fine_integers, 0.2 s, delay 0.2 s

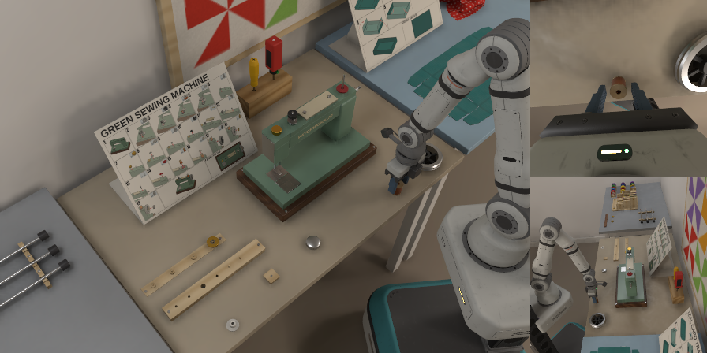R 242 -246 818, 0 1 -100, -82 -57 0, 46. Base. Camera 722 653 2079, -6 -61 -79, -100 10 0
24170,-24611,81769,-27816,14472,58,4575,0,0,0

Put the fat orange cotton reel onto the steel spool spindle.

24216,-24651,81749,-27888,14341,59,575,-22,3,-5
